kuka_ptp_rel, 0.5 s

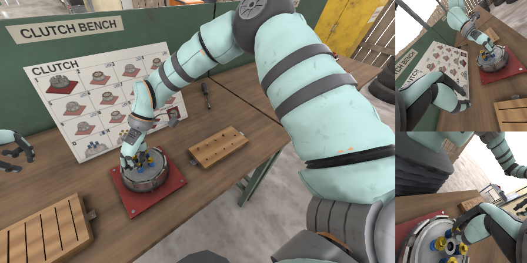R joints 120 39 -129 92 -16 52 61, 434 -44 128, 0 0 -100, -48 88 0, 6, tips 13 30 104, 20 46 106, 5 51 106. L joints 64 70 -41 113 111 -78 26, 477 175 222, 0 -1 -100, -61 79 -1, 5, tips 13 -27 105, 13 -52 106, 6 -37 62. Torso joints 271. Base. Head -29 41. Camera 116 -41 551, 60 -37 -71, -48 -87 5

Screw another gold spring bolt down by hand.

R: PTP_REL {A1 9.54, A2 2.17, A3 -6.25, A4 24.04, A5 37.51, A6 -59.34, A7 45.12}
R: GRIP(0.0)
R: SET_thumb({thumb_x 0.4, thumb_y 3.1, thumb_z -1.2})
R: SET_middle({middle_x 0.0, middle_y -1.4, middle_z -0.7})
L: PTP_REL {A1 0.03, A2 -0.06, A3 -0.03, A4 -0.09, A5 0.01, A6 -0.03, A7 -0.02}
L: GRIP(5.0)
